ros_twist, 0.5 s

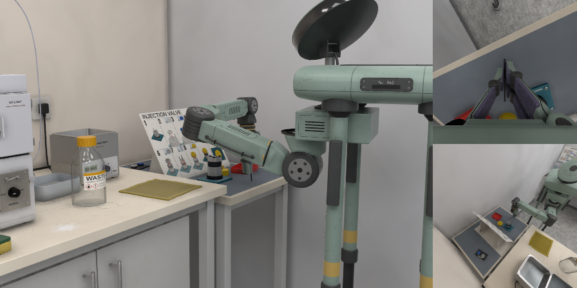R 525 -346 56, -6 5 -100, 60 80 1, 3. Base. Camera -141 1464 477, 40 -90 -16, -91 -40 0

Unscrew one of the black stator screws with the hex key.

twist: {linear: {x: 0.111, y: 0.013, z: 0.175}, angular: {x: -0.03, y: -0.08, z: 1.50}}
gripper: {position: 0.000}
cmd_vel: {linear: {x: 0.000, y: 0.000}, angular: {z: 0.000}}
